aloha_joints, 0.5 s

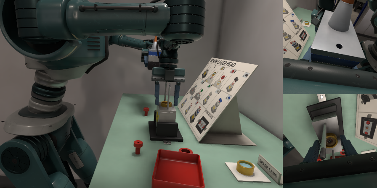R joints 93 11 -98 102 -89 90 1, 376 -2 113, 1 -14 -99, 100 1 1, 55. L joints 91 89 -101 122 -24 55 -86, 336 196 228, 0 -94 -34, -100 -1 0, 56. Torso joints 422. Base. Camera 276 -717 304, 1 97 -22, 100 0 5
[1.590, 1.550, -1.759, 2.128, -0.414, 0.968, -1.502, 0.51, 1.620, 0.197, -1.707, 1.786, -1.556, 1.579, 0.009, 0.50, 0.422, 0.000, 0.000, 0.000]

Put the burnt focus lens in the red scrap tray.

[1.592, 1.553, -1.756, 2.130, -0.408, 0.971, -1.502, 0.36, 1.622, 0.198, -1.706, 1.787, -1.555, 1.580, 0.010, 0.25, 0.422, 0.000, 0.000, 0.000]
